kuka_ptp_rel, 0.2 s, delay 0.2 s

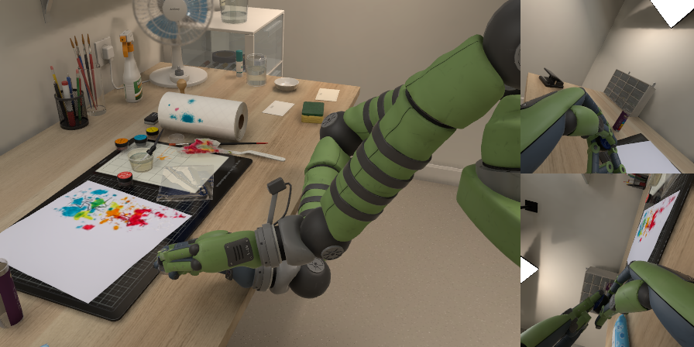R joints 73 102 52 110 -57 -75 33, 674 -302 108, 89 32 32, 36 -93 -9, 13, tips 15 23 148, 13 65 146, 6 37 67. L joints -50 80 -12 87 34 -56 47, 673 -317 130, 52 -75 -41, -85 -47 -23, 0, tips 16 -35 146, 16 -44 143, 6 -35 74. Torso joints 475. Camera 821 330 646, -37 -78 -50, -90 43 1

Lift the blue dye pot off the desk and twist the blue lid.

R: PTP_REL {A1 -0.03, A2 -0.09, A3 -0.06, A4 0.01, A5 -0.07, A6 0.01, A7 -0.10}
R: GRIP(0.0)
R: SET_thumb({thumb_x 0.0, thumb_y -5.1, thumb_z 0.7})
R: SET_index({index_x 0.0, index_y 3.4, index_z 2.4})
L: PTP_REL {A1 -0.11, A2 -0.03, A3 -0.86, A4 0.68, A5 -3.51, A6 -1.40, A7 0.87}
L: GRIP(0.2)
L: SET_thumb({thumb_x -2.0, thumb_y 29.6, thumb_z 5.0})
L: SET_index({index_x -4.1, index_y -28.1, index_z 10.5})
L: SET_middle({middle_x -0.8, middle_y 0.3, middle_z 3.9})
